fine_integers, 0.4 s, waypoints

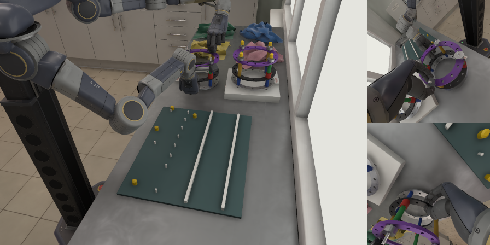R 496 212 52, 12 94 -31, -4 -31 -95, 0, tips 15 39 123, 23 53 125, 6 52 126, -10 43 56, -22 42 51. L 568 348 138, 1 0 -100, 31 95 0, 19, tips 14 -29 124, 24 -64 126, 6 -62 124, -10 -42 58, -22 -41 53. Base. Camera 548 -823 641, -9 78 -62, 100 8 -4
49592,21165,5189,-18812,1138,-859,0,1463,3915,12314,2334,5348,12493,591,5242,12554,-1004,4348,5556,-2204,4165,5059,56801,34765,13784,4876,30946,-23,1912,1394,-2910,12415,2412,-6417,12624,616,-6227,12420,-987,-4153,5825,-2178,-4066,5309,0,0,0

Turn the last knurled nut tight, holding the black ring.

49527,21119,5216,-18840,1150,-834,0,1680,6437,11138,2194,4464,12202,400,2808,10734,-1034,4286,5579,-2171,4164,5053,56759,34842,13778,4738,30985,106,1849,1398,-2845,12412,2408,-6535,12619,618,-6273,12407,-995,-4139,5833,-2153,-4066,5300,-7,-3,2
